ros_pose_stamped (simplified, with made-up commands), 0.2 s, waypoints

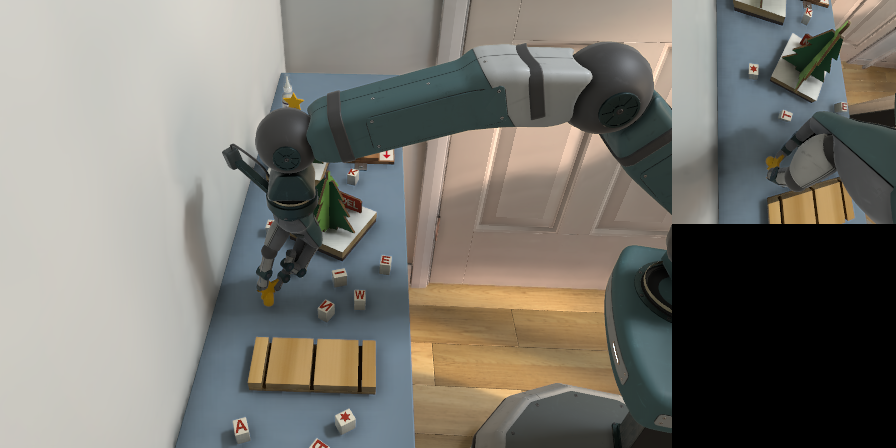R 656 176 54, 35 49 -80, -46 -65 -60, 7, tips 15 30 125, 15 59 126, 6 44 67. Base. Camera 428 679 660, 19 -71 -67, -97 -25 -1
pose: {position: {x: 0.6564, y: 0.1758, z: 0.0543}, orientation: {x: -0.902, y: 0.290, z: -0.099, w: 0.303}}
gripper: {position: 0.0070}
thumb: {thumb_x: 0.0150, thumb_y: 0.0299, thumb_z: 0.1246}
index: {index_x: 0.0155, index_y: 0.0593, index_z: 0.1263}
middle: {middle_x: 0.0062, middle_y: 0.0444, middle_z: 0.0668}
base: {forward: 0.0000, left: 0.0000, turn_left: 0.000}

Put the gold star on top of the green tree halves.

pose: {position: {x: 0.6559, y: 0.1712, z: 0.0587}, orientation: {x: -0.909, y: 0.270, z: -0.092, w: 0.305}}
gripper: {position: 0.0000}
thumb: {thumb_x: 0.0154, thumb_y: 0.0380, thumb_z: 0.1228}
index: {index_x: 0.0165, index_y: 0.0515, index_z: 0.1241}
middle: {middle_x: 0.0061, middle_y: 0.0443, middle_z: 0.0665}
base: {forward: -0.0001, left: 0.0000, turn_left: 0.000}
